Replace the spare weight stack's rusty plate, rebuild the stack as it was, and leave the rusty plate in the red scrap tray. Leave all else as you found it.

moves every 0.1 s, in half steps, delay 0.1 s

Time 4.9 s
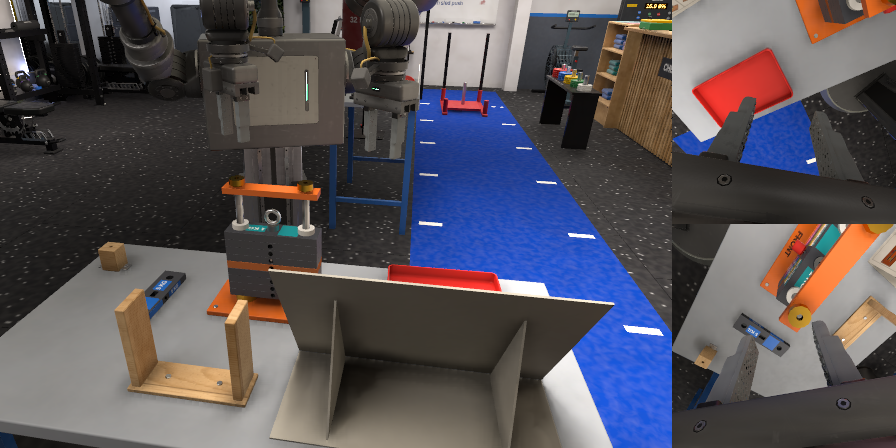C526 R454563464500600500549500413050e396483488 L520568461500600500447500585050e548486519

R517512478500594500500e523508493 L498510500500604500500e502506496
R514510481498580500500e521506496 L498508500500602500500e500502498
R512506487498558500500 L498508500500594500500e502506496
R507504493500538500500 L498506502500578500500e502506496
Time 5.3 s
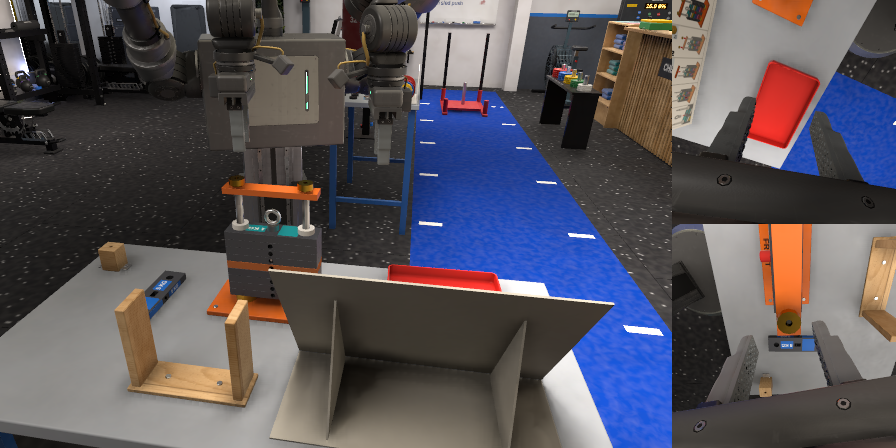C526 R457565460500600500495500400050e400485486 L520570461500600500513500599050e548486518

R502500496500520500500 L498506502500558500500
L500504500500538500500
R500500500 L500502500500520500500
hold
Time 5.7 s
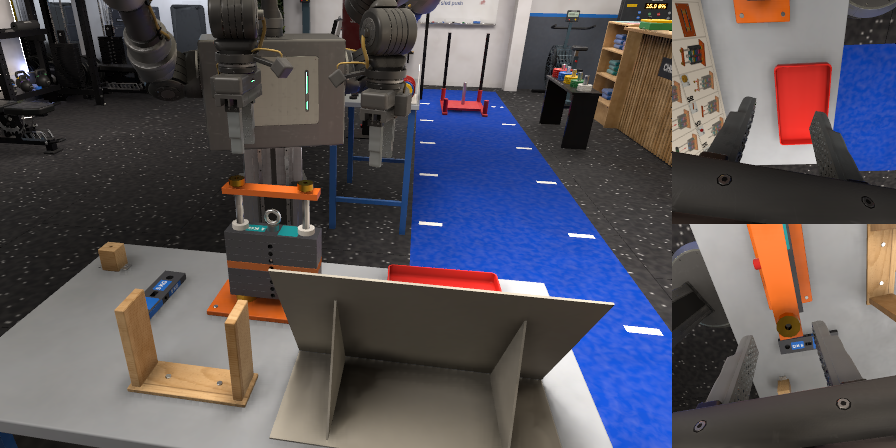C526 R458565459500600500486500401050e400486486 L520571461500600500542500591050e548487518

hold
hold
R496512502500526500500
R490526501500552500500e486518482
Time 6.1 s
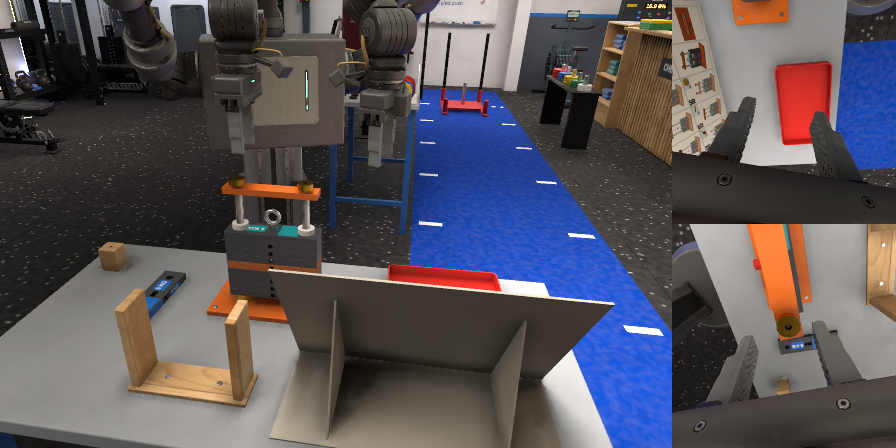C526 R458566460500600500481500402050e400486485 L520571461500600500543500590050e548487518

R486538502500576500500e484516484
R484542500500586500500e482520484
R484542502500586500500e480526480
R488538503500574498500
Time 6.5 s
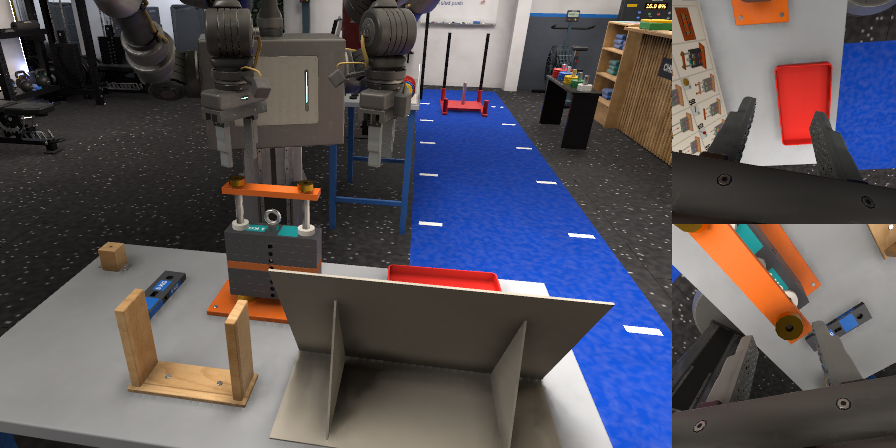C526 R455573460500600500437500422050e398489483 L520571461500600500543500590050e548487518

R492534501500552500500
R494534501500530500500
R498526500500514500500
R500520500
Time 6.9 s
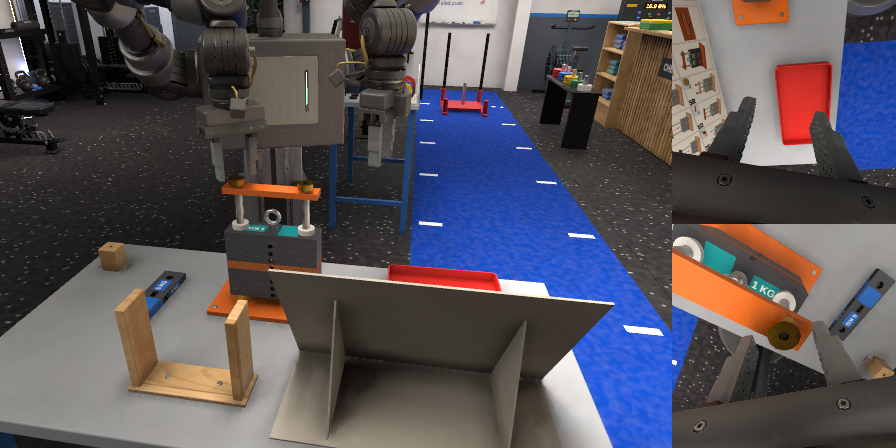C526 R453581460500600500415500447050e395496478 L520571461500600500543500590050e548487518

R500512500
R500508502500498500460
R500504502500498500460
R500502500500500500460
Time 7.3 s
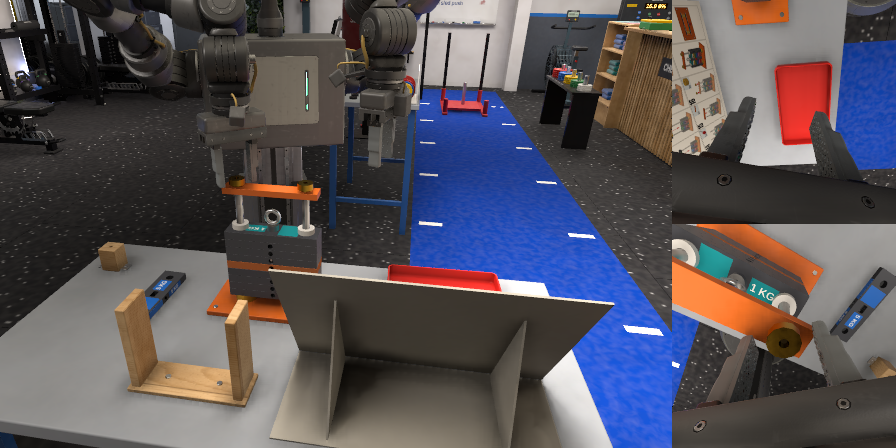C526 R453583460500600500416500447048e395497477 L520571461500600500543500590050e548487518

R500500500500500500460
R500500500500500500467
hold
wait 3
R500500500500450500500
